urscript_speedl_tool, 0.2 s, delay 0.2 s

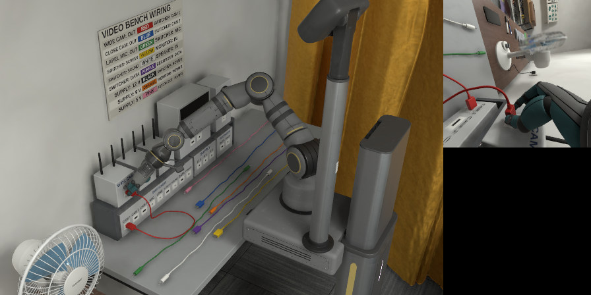R -286 1004 1381, -51 83 21, -46 -5 -89, 6, tips 14 25 104, 13 51 106, 6 38 52. Base. Camera 1174, 0 52 85, 100 0 0

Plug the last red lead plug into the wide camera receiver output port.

speedl(in_tool([0.013, 0.002, -0.007, 0.00, 0.00, 0.00]), a=5)
rq_move(232)
set_thumb([0.000, -0.076, 0.025])
set_index([-0.014, 0.085, 0.031])
set_middle([0.000, 0.000, 0.000])
set_base([0.000, 0.000, 0.00])
